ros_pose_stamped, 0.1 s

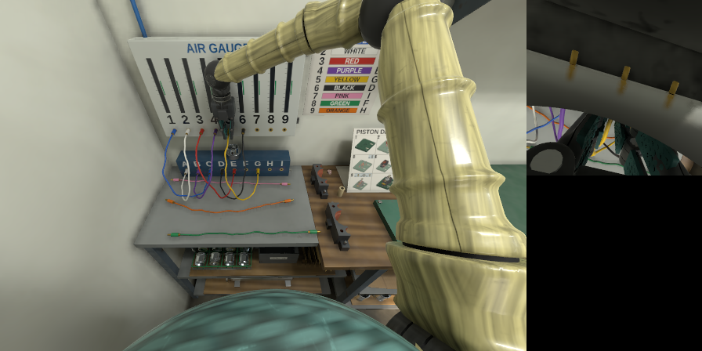R 842 -7 1135, 11 -2 -99, -18 -98 0, 14. Base. Camera 130 -16 1564, 70 -14 -70, -19 -98 0
pose: {position: {x: 0.8422, y: -0.0072, z: 1.1354}, orientation: {x: 0.994, y: -0.092, z: 0.057, w: 0.005}}
gripper: {position: 0.0135}
base: {forward: 0.0000, left: 0.0000, turn_left: 0.000}

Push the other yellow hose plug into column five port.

pose: {position: {x: 0.8405, y: -0.0071, z: 1.1351}, orientation: {x: 0.994, y: -0.092, z: 0.056, w: 0.005}}
gripper: {position: 0.0277}
